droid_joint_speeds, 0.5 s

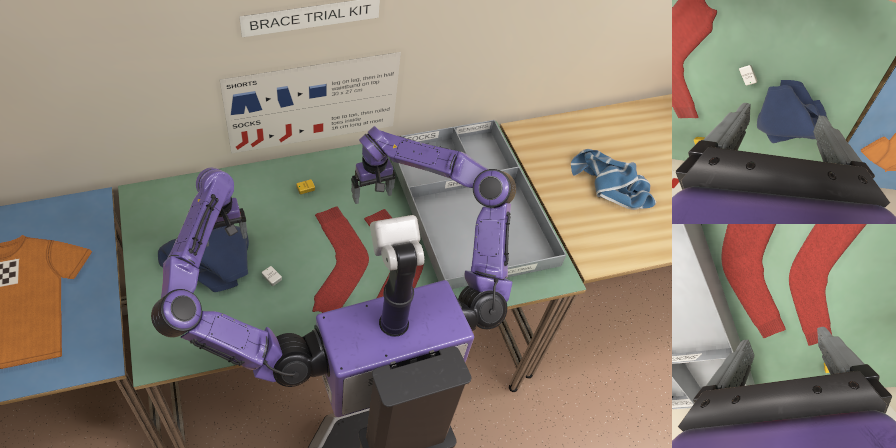R joints 136 23 52 85 104 97 -166, 531 -122 205, 0 0 -100, -1 100 0, 90. L joints 153 54 44 98 -18 -117 69, 472 317 254, 0 0 -100, 4 100 0, 90. Torso joints 645. Base. Camera -659 380 1770, 57 -19 -80, -30 -95 1

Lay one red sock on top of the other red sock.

[-0.04, 0.04, -0.02, 0.03, -0.02, -0.06, -0.03, 0.09, -0.03, -0.13, 0.17, 0.30, 0.02, 0.19, 0.06, 0.09, -0.001, 0.000, 0.000, 0.000]
